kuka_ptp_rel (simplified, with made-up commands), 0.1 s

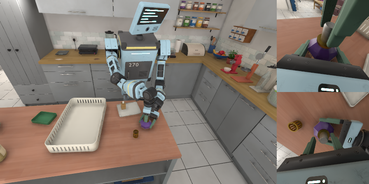R joints 82 -1 -49 48 -136 100 154, 609 -67 91, 1 0 -100, -88 48 -1, 49. L joints 42 -6 -25 72 40 -35 143, 611 -70 26, 64 -67 -37, -73 -69 0, 80. Torso joints 480. Base. Camera 1198 -322 744, -79 24 -57, 25 97 6

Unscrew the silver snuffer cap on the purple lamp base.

R: PTP_REL {A1 -0.12, A2 0.06, A3 -0.03, A4 0.03, A5 -0.02, A6 -0.10, A7 -0.02}
L: GRIP(70.1)
